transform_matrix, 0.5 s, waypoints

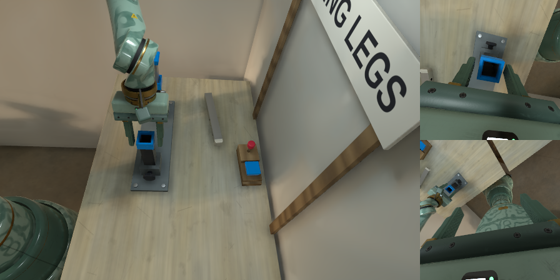R 347 37 546, 0 0 -100, 0 -100 0, 110. L 313 314 147, 10 -23 -97, -92 -39 0, 56. Base. Camera 540 40 654, -14 55 -82, 93 37 9
right matrix: 1.000 0.001 -0.001 0.347 0.001 -1.000 0.000 0.037 -0.001 0.000 -1.000 0.546; gripper: 0.110
left matrix: 0.376 -0.922 0.099 0.313 -0.893 -0.388 -0.227 0.314 0.248 -0.003 -0.969 0.147; gripper: 0.056
base: 0.000 0.000 0.000

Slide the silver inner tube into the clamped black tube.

left matrix: 0.378 -0.922 0.090 0.312 -0.893 -0.388 -0.226 0.318 0.243 0.005 -0.970 0.163; gripper: 0.064
